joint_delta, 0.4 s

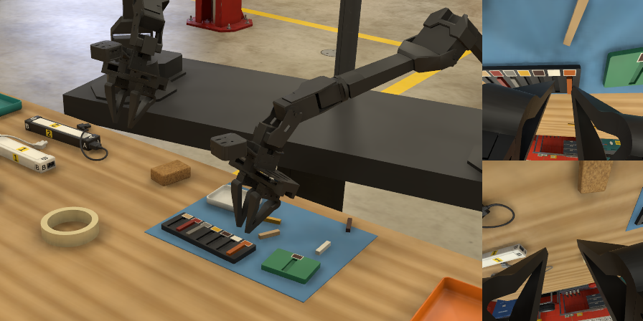R joints 39 8 110 -25 49 67, 425 -256 121, 41 -8 -91, 23 97 1, 40. L joints 40 50 55 -7 52 11, 563 74 46, 38 -19 -91, 52 85 4, 24. Camera 1523 501 657, -82 -37 -43, -43 90 3

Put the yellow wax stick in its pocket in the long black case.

R500500500500500500499 L484468562629494270499
